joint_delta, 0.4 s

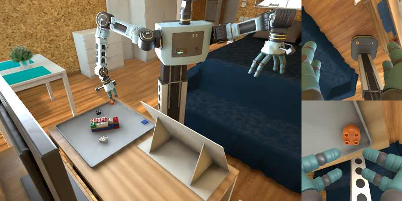R joints 52 134 -134 115 -57 29 -65, -34 -460 49, -2 28 -96, -100 -7 0, 29, tips 19 -23 109, 19 23 109, -19 23 109, -19 -23 109. L joints 119 42 -103 85 -69 98 -48, 508 215 393, 0 0 -100, 0 -100 0, 112, tips 19 66 131, 19 -66 131, -19 -66 131, -19 66 131. Torso joints 772. Base. Camera 1164 -471 733, -83 19 -52, 23 97 -2

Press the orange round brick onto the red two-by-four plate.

R546444442457510464499499t500500500i500500500m500500500r500500500 L499500500500500500500500 B500500500
